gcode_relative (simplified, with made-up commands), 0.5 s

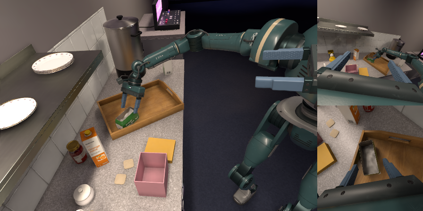R 475 -617 87, 52 14 -84, 28 -96 1, 72. L 373 -87 477, 39 -90 -18, -92 -39 -1, 110. Camera 753 62 697, -42 -63 -65, -78 62 -10

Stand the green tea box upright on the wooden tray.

T1 G91 G1 X10.1 Y2.9 Z-44.2 A0.5 B0.1 C0.0 S72.3
